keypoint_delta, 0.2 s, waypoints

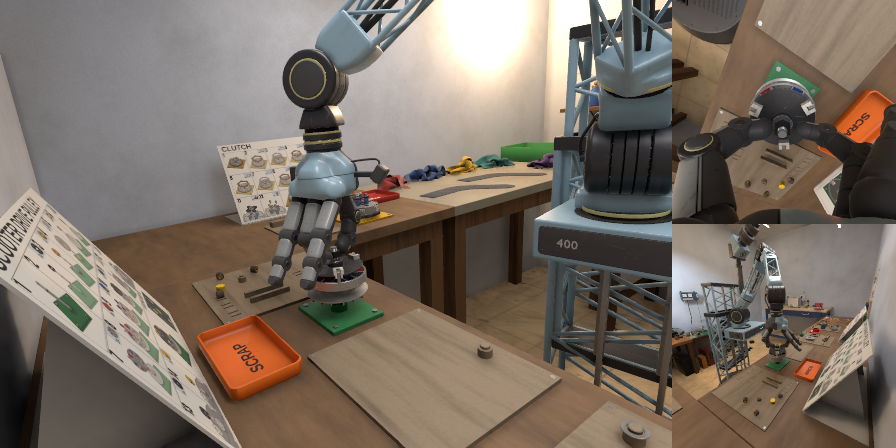R -23 223 626, 0 100 0, -49 0 -87, 27, tips 0 -26 158, 30 124 157, 0 24 160, -30 118 163. Base. Camera 321, -2 26 97, 100 9 0

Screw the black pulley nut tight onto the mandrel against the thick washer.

R500502499464500511536500493i500500500m500500501r500506495 B500500500
